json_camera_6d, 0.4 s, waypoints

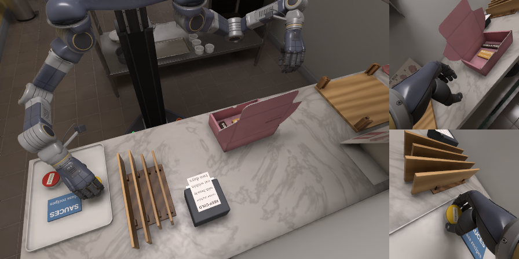R -355 192 724, 0 57 82, 77 53 -36, 45, tips 15 17 124, 21 76 126, 4 77 126, -12 72 122, -28 73 109. L 369 -264 859, -3 69 73, 1 -73 69, 42, tips 15 -18 124, 21 -75 126, 4 -76 125, -13 -76 122, -27 -78 109. Base. Camera 1567, 3 -55 -83
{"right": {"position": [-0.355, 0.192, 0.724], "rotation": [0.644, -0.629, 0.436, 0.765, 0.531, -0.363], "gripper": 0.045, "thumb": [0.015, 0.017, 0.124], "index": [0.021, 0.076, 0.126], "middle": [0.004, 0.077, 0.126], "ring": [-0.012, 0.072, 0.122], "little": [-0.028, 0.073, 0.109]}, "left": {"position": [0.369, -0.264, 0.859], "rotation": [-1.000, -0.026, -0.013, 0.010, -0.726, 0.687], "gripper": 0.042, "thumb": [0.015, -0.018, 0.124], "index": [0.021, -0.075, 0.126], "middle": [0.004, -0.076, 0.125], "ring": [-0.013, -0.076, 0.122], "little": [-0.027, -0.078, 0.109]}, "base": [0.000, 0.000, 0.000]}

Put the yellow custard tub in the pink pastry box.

{"right": {"position": [-0.354, 0.181, 0.707], "rotation": [0.644, -0.629, 0.436, 0.765, 0.531, -0.363], "gripper": 0.031, "thumb": [0.016, 0.033, 0.122], "index": [0.021, 0.066, 0.124], "middle": [0.004, 0.070, 0.124], "ring": [-0.012, 0.071, 0.122], "little": [-0.028, 0.073, 0.109]}, "left": {"position": [0.370, -0.264, 0.859], "rotation": [-1.000, -0.023, -0.009, 0.011, -0.728, 0.686], "gripper": 0.041, "thumb": [0.015, -0.019, 0.124], "index": [0.021, -0.075, 0.125], "middle": [0.004, -0.075, 0.126], "ring": [-0.013, -0.076, 0.122], "little": [-0.027, -0.078, 0.109]}, "base": [0.000, 0.000, 0.000]}
